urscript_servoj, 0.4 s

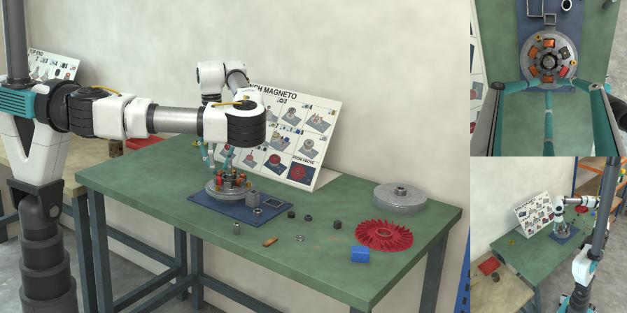R joints 91 73 -82 115 -91 99 78, 422 -326 90, -1 -7 -100, -81 59 -4, 33, tips 0 -28 199, 23 13 199, -12 7 199. Torso joints 313. Base. Camera -921 -1222 791, 79 49 -38, 53 -85 1
servoj([1.5950, 1.2764, -1.4283, 2.0102, -1.5927, 1.7268, 1.3629])
rq_move(207)
set_thumb([0.000, -0.028, 0.199])
set_index([0.023, 0.013, 0.199])
set_middle([-0.012, 0.007, 0.199])
set_torso([0.313])
set_base([0.000, 0.000, 0.0000])

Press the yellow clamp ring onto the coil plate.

servoj([1.6837, 1.1572, -1.3598, 1.9240, -1.5164, 1.8639, 1.4034])
rq_move(198)
set_thumb([0.000, -0.026, 0.199])
set_index([0.022, 0.013, 0.199])
set_middle([-0.022, 0.012, 0.200])
set_base([0.000, 0.000, 0.0001])
